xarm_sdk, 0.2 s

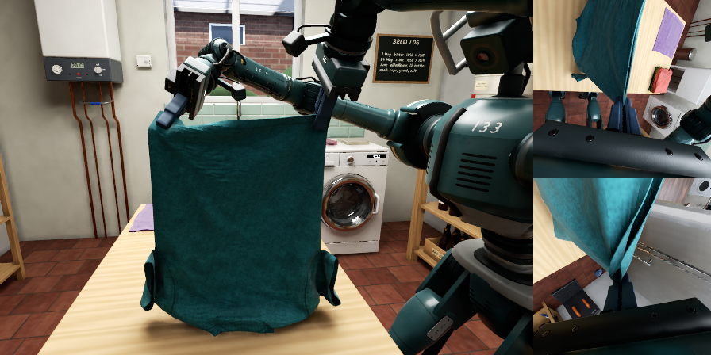R 683 -15 1178, 45 67 -60, -21 73 65, 3. L 414 18 1185, 9 -49 -87, 0 -87 50, 3. Base. Camera 588 562 1230, -14 -96 -26, -99 14 1
right.set_servo_cartesian([683.1, -15.0, 1177.8, 132.5, 27.7, 169.2])
right.set_gripper_position(20)
left.set_servo_cartesian([413.9, 18.4, 1185.2, 150.2, -4.5, 2.8])
left.set_gripper_position(20)
base.move(0.0, 0.0, 0.0)

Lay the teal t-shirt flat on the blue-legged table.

right.set_servo_cartesian([684.0, -38.3, 1166.0, 133.0, 26.4, 168.9])
right.set_gripper_position(0)
left.set_servo_cartesian([414.7, -5.1, 1173.2, 150.5, -4.1, 2.7])
left.set_gripper_position(0)
base.move(0.0, -0.1, 0.0)
